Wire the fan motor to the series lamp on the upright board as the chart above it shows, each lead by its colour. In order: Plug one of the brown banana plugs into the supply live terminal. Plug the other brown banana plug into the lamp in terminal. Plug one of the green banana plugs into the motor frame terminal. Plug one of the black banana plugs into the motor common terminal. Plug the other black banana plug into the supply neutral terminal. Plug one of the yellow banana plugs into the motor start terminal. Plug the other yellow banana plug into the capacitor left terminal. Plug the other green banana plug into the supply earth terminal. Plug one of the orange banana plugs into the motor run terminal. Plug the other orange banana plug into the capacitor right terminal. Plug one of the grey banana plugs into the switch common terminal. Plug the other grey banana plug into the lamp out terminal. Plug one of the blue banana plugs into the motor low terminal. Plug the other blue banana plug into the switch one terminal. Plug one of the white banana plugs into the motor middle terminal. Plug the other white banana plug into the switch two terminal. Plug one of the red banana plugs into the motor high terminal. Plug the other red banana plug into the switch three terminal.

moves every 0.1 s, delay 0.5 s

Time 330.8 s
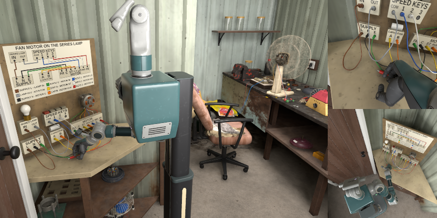C521 R380677528469590469431500572010t517530606i517566608m506544574r490540566l479539559e496634527

hold
hold
hold
R494502500500502500500
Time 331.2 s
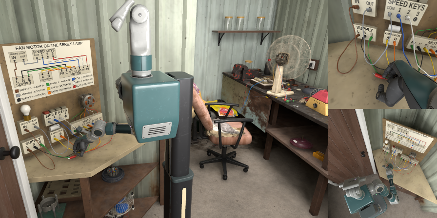C521 R379676532469590469430501572010t517530606i517565608m506544574r490540566l479539559e495632530

R488504502500505500500
R485508502500506500500
R486511502501506500500
R490510501501504500500
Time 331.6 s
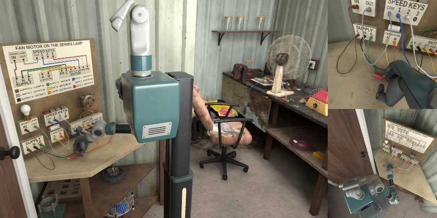C521 R379676532469590469430500572010t517530606i517565608m506544574r490540566l479539559e495632530

R496508500500502500500
hold
R501501499
hold
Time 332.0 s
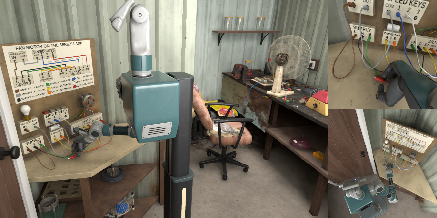C521 R375678533467590471435501576010t517530606i517565608m506544574r490540566l479539559e491636527

Rt501504500i501494500
hold
Rt500503500i501494500
Rt500502500i501494500
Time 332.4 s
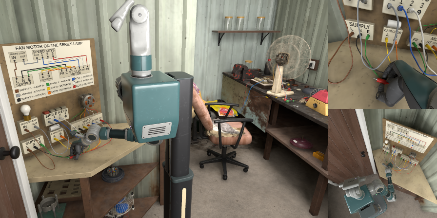C521 R372681534466590472438500578010t517530606i517565608m506544574r490540566l479539559e488638524

Ri501494500
Rt500502500i500499499
Rt500501499i500497498m500500499
R500500499t501505497i501494496m500500497r500500498l500501498
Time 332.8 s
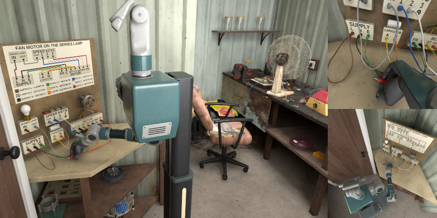C521 R372681534466590473438500578005t518532607i518561608m506544574r490540566l479539559e488638524

Rt501507496i502491496r500500497l501500497
Rm500500497l501500497
Rt500506497i501493497m500500497r500500497l501500497
Rt500504498i500495497m500500497r500500497
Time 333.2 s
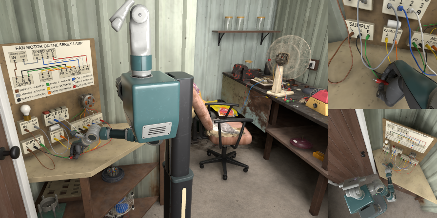C521 R372681534466590473438500578002t518534607i519556609m506544574r490540566l479539559e488638524

Ri499495498m500500497l500500498
Rm500500497r500501498l500501498
Rm500500497
Rl500501499
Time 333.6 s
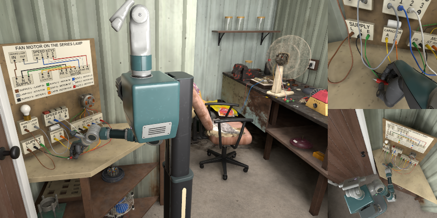C521 R372681534466590473438500578001t518534606i520556608m506544571r490540563l479539557e488638524

R502498498500499500500
R503496497500498500500
R506495494500495500500
R509495491500491500500e510488518
